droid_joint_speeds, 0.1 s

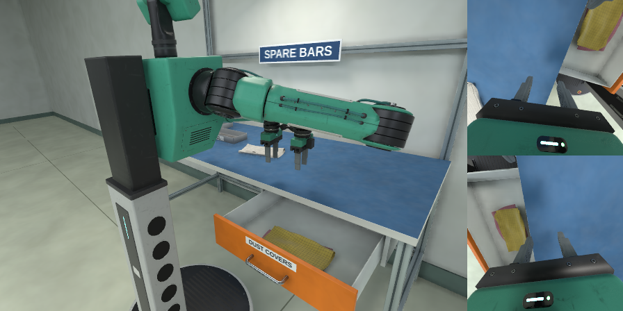R joints 63 64 -80 127 72 -85 -32, 437 -283 913, 1 0 -100, 100 8 1, 52. L joints 64 -1 -83 97 64 -100 9, 433 -143 912, 1 0 -100, -100 -10 -1, 52. Torso joints 681. Base. Camera -434 -750 1332, 67 65 -36, 68 -73 -5

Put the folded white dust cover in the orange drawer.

[0.03, -0.31, 0.00, -0.17, -0.02, -0.10, 0.12, 0.53, 0.01, 0.22, 0.04, 0.07, 0.02, 0.05, -0.15, 0.53, 0.000, 0.000, 0.000, 0.00]
